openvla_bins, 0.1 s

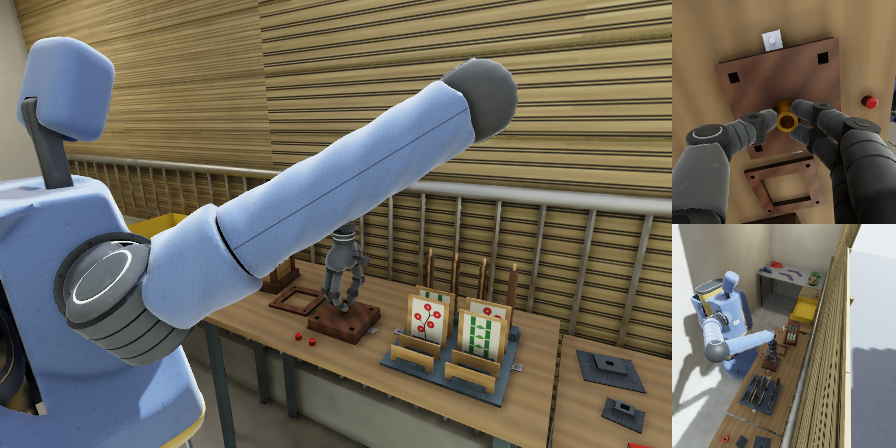R 26 214 1056, 3 95 31, -73 23 -64, 13, tips 0 -18 176, 15 17 177, -15 18 177. Base. Camera 595, -4 -95 -31

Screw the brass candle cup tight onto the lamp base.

128 128 128 129 162 140 1 128 128 128 128 128 128 128 128 128 128 128 128
